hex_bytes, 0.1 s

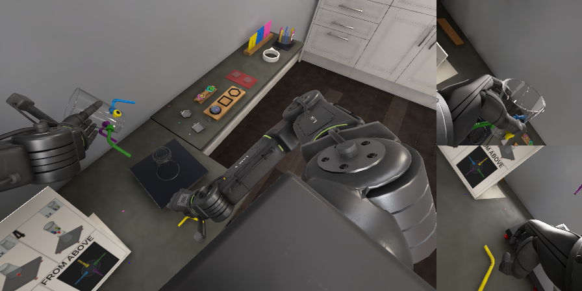R -106 642 207, -3 100 5, -94 -4 35, 9, tips 14 24 90, 14 55 92, 5 36 63, -8 34 55, -18 33 50. L -290 349 336, 18 22 96, 74 -67 1, 57, tips 12 -1 105, 18 -70 106, 3 -70 106, -10 -67 103, -23 -69 92. Base. Head -41 54. Camera 701, 0 81 58, 100 0 0

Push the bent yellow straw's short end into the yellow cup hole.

805804825822811924E328008008008008008008008008008008008008008008007E87E682C8057F97C97A9800800800800800800800800800800800800800800800800800800800800
